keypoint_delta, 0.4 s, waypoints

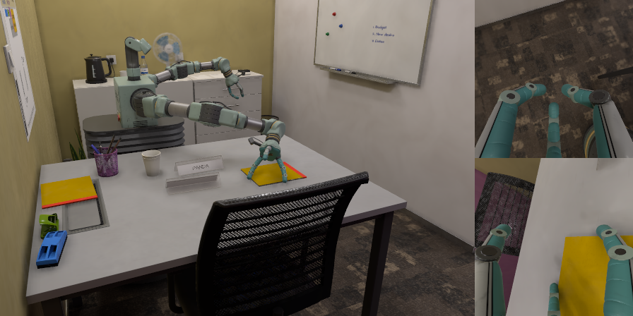R 112 577 1358, -21 46 -86, 11 89 45, 142, tips 0 -81 147, 69 40 147, -70 41 146. L 19 516 2513, 49 87 4, 51 -25 -83, 30, tips 0 23 147, 20 -11 147, -20 -12 147. Base. Camera 625, 0 36 93, 100 0 0

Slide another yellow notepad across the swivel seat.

R504502523499501499498501501t500501500i501503499m500505499 L500500500502498496497501504t500500500i500500500m500501500 B500500500
